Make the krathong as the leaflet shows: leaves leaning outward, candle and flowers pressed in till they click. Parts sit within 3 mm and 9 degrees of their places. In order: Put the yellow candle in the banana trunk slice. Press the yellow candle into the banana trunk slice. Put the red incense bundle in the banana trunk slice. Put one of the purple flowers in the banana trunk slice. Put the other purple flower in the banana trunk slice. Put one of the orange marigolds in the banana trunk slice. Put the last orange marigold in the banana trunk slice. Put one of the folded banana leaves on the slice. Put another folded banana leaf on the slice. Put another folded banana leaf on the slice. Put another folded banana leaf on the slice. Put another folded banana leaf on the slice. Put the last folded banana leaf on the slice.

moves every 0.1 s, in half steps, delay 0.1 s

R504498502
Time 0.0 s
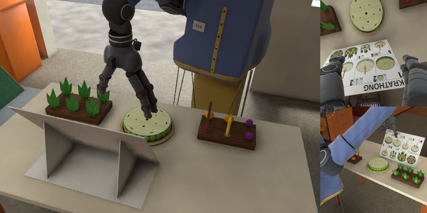C537 R478613413500600500585500447153t500408677i515590678m485590678e444508518

B496502500
B485507500
R506494502 B471513500
B460518501
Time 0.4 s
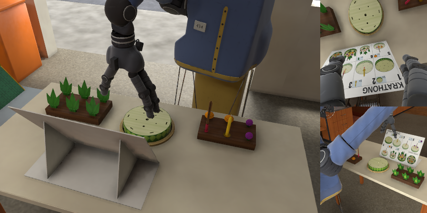C537 R481614415500600501585500447153t500408677i515590678m485590678e446508519

B452521501
B447523501
B450522501
B455520501
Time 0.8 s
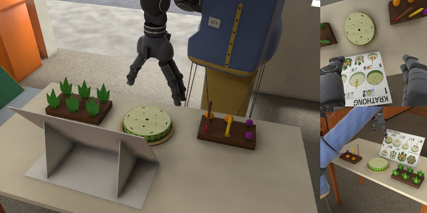C537 R501613429499600500585500448153t500408677i515590678m485590678e464508531

B465516500
B478510500
hold
hold
